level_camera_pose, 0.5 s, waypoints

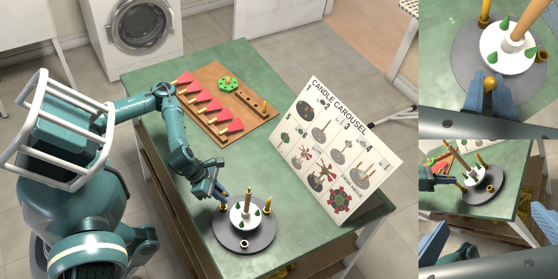R 13 965 296, 37 50 78, 76 31 -56, 110. L 46 1076 651, 62 77 -15, -24 0 -97, 13. Base. Camera 1180, 0 77 64, 100 0 0
R503741324537550578576531444110 L511769413562577485476500403013 B500500500

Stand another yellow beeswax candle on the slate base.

L512772413562577485476500403000
